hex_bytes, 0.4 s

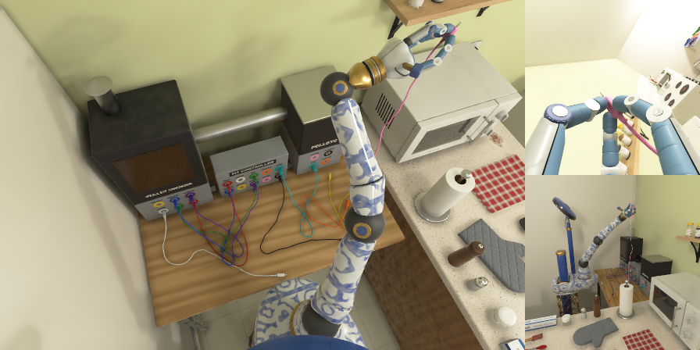R 384 472 608, 90 -29 32, 27 96 10, 10, tips 0 -16 147, 12 2 146, -11 3 146. Base. Camera 1335, -1 87 49, 100 1 0

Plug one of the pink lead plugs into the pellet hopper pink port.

7F97FA7FA800800800FFF800800800800800800800800800800800800
